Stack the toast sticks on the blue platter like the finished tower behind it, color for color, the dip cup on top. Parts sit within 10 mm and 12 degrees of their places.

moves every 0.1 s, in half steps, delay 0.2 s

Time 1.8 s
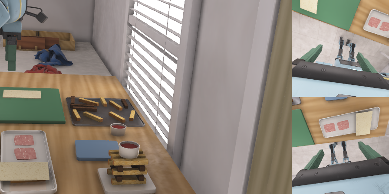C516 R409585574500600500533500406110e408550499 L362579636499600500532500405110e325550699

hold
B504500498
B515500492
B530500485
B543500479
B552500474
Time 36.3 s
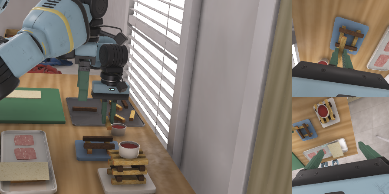C516 R468585522500600500516500401110e428564465 L482631590499600500402499482014e437582652

Le499504504
hold
hold
hold
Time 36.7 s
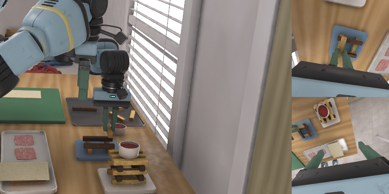C516 R468586522500600500516500401110e428565465 L482635588500600500402500482014e438584651

hold
hold
hold
L501514503
L501526506
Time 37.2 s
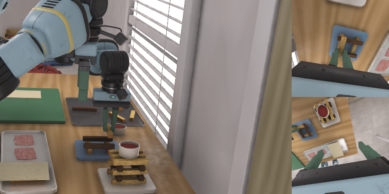C516 R468585522500600500516500401110e428565465 L482634588500600500402500482014e437584651

L501528503
L500524500
L500516500
L500508500500500500513
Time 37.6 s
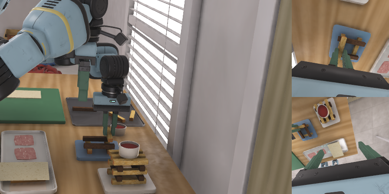C516 R468585522500600500516500401110e428565465 L483639589500600500402500482014e438587652

L500504500
hold
hold
hold
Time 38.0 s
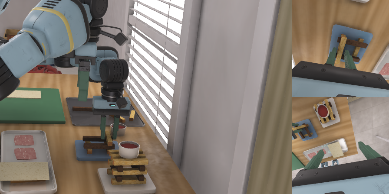C516 R468585522500600500516500401110e428565465 L483641589500600500402500482027e438587652

hold
L500482500
L498464506500498500503
L498454539500494500500e494468532
L502456578500488500500
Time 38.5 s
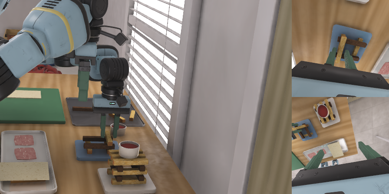C516 R468585522500600500516500401110e428565465 L482637589500600500402500481030e438586652

L504474608500482500500
L504500619499480502500
L505510625499478502500e472506594
L505510625500476500500e465504590
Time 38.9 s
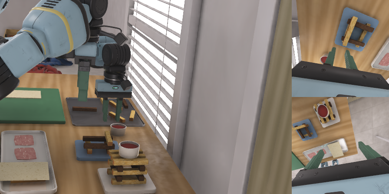C516 R468585522500600500516500401110e428564465 L483632610500600500405500470030e434583670

L505508625500476500500e463506583
L502512625502476501500e461508575
L503512624502476501500e457508570
L504512622500478500500e460512562
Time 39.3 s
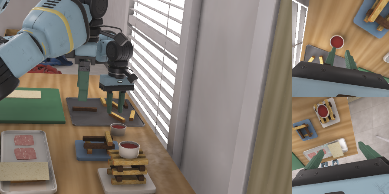C516 R468585522500600500516500401110e428564465 L484634638500600500412500453030e426584689

L505518618500480500500e460512555
L504524608500484500500e467512543
L503528569500492500500
L501532532502496501500
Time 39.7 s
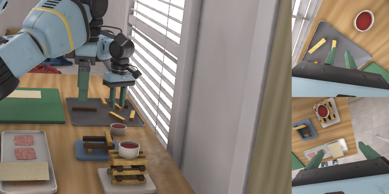C516 R468585522500600500516500401110e428564465 L485638663500600499420500440030e417586701

L502520508
hold
hold
hold
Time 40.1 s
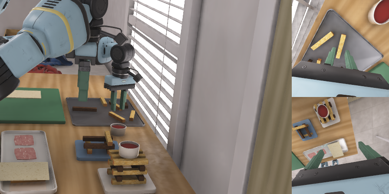C516 R468585522500600500516500401110e428564465 L486642668500600500421500439030e416589702

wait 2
L499520497500502500500
L501538498
L500538500500502500500
L500524500499500497482
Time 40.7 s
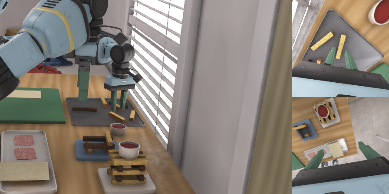C516 R468585522500600500516500401110e428564465 L486643667500600500420500439030e416589702

L500514500
L500504500500500500500
hold
hold
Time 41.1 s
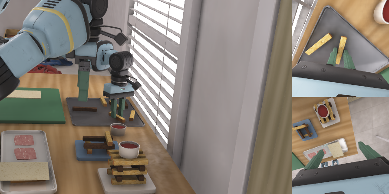C516 R468585522500600500516500401110e428564465 L486650667501600500420500440014e416593703

hold
L499480502
L498458496500502500500
L492440464500506500500e507468490
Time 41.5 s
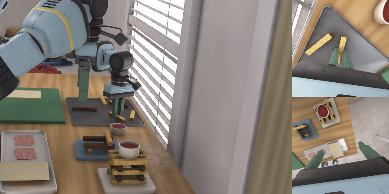C516 R468585522500600500516500401110e428564465 L485648667500600500420500440014e416592703

L484436425500512500500e517466478
L478450395500516500500e527472465
L475474381502520501500e534484455
L473486373502522501500e537486447
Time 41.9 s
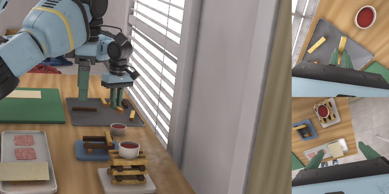C516 R468585522500600500516500401110e428564465 L482636653501600500416500446014e419585698

L474486371500522500500e539490440
L474488371499524502500e539492432
L473488373499524502500e538486427
L473486373498522499500
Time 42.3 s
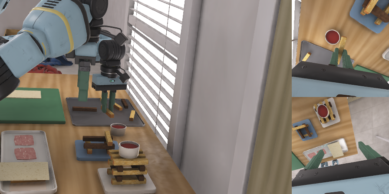C516 R468585522500600500516500401110e428564465 L476633625500600500407500462014e428583685

L473488373498522499500
L474492375500520500500
L476502387500516500500e523494410
L484516423
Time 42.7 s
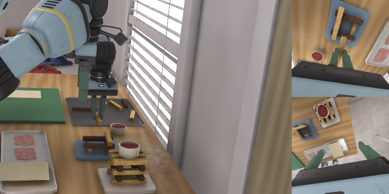C516 R468585522500600500516500401110e428565465 L470630597500600500402500478014e435581666

L492526464499502502500
L499522490
hold
L500500500
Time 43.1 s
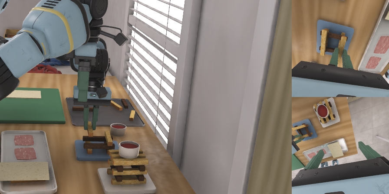C516 R468585522500600500516500401110e428564465 L468634586499600500402499482014e437582657

hold
hold
hold
L500512500499502497500
L498524499
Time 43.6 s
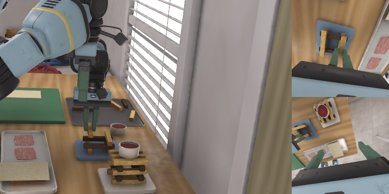C516 R468585522500600500516500401110e428564465 L468634586499600500402499481014e437582657

L498526499
L501522498
L500516500
L500510500500500500513
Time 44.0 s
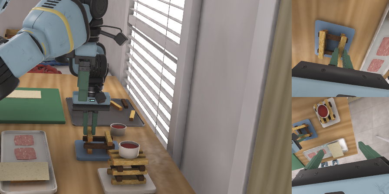C516 R468585522500600500516500401110e428564465 L467639586501600500402501482014e437585657

hold
hold
hold
L500500500
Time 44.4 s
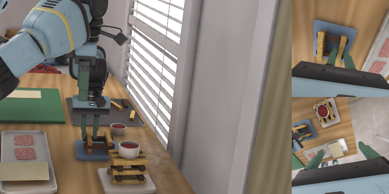C516 R468585522500600500516500401110e428564465 L468641586501600500402501482027e437586657

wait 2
L500482500
L497462508501496503503
L492452542502482501500e489470538
L487458582500468500500e479470577
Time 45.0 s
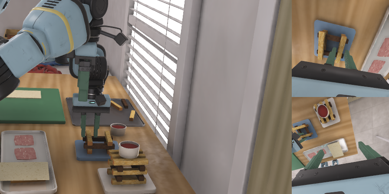C516 R468585522500600500516500401110e428564465 L467637586500600500402500481029e437584658

L483476613500456500500e468484604
L480496626500446500500e459498614
L479512627499438502500e450506613
L481510628499434502500e441506609
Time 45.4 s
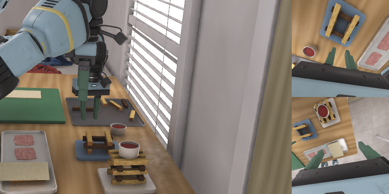C516 R468585522500600500516500401110e428564465 L464631609500600500413500451030e430580678

L480508630500434500500e433508602
L478510629502432501500e426506595
L478510629502430501500e423508586
L481510628500432500500e418512578
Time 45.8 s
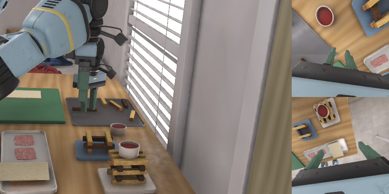C516 R468585522500600500516500401110e428564465 L460633637500600500448500415030e416582701

L479512627500438500500e418514568
L479512627502442501500e417512558
L480514623501448503500e421512549
L482520612500458500500
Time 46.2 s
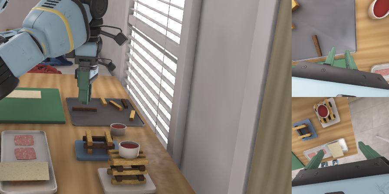C516 R468585522500600500516500401110e428564464 L456635662500600500488500401030e402584714

L490528574500476500500
L496532536500490500500
L501520510
L500506500
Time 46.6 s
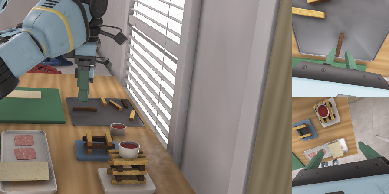C516 R468585522500600500516500401110e428564465 L453641682500600499515499401030e387588723

hold
hold
hold
L501520498502502501500
L501538498
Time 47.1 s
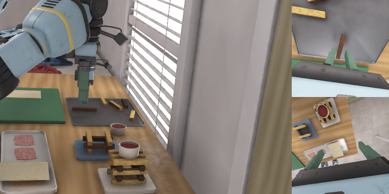C516 R468585522500600500516500401110e428564465 L453642682500600499515499401030e386589723

L501536498
L500526500500500500482
hold
hold
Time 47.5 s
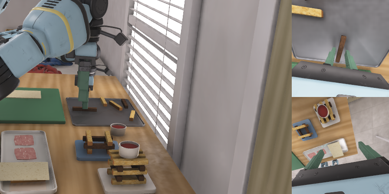C516 R468585522500600500516500401110e428564465 L453649682500600500514500401030e387591723

L501500498
hold
L500500500
hold
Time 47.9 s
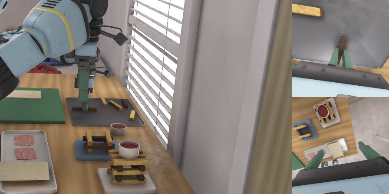C516 R468585522500600500516500401110e428564465 L453650682500600500514500401014e387591723

hold
L500482500
L501460496501502498500
L505436474e514472493
L513424447500500500500e536466481
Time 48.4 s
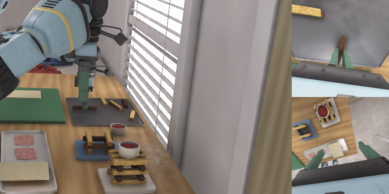C516 R468585522500600500516500401110e428564465 L453647682500600500514500401014e387591723

L522438414500498500500e561470465
L528466392e575474454
L528480380499498502500e582478444
L529484378e584480433
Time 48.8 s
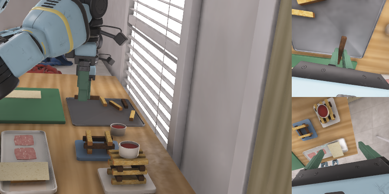C516 R468585522500600500516500401110e428564465 L456634668500600501514501401014e395585719

L529486378500498500500e579478427
L530488377
L529488378498498499500
L530486377498498499500
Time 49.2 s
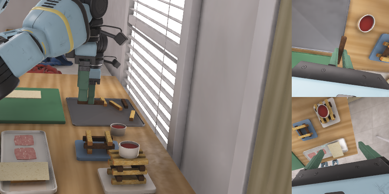C516 R468585522500600500516500401110e428564465 L463630638500600501516501401014e417579699

L529486378e557482398
L529488378500498500500e548480393
L529492383
L527500393
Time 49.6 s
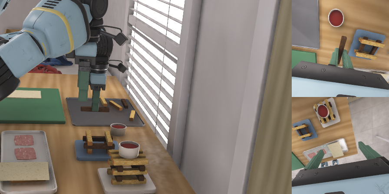C516 R468585522500600500516500401110e428565465 L470627611500600501517501402014e430576677

L516518432
L508526469
L503518492
L501506498498500499500
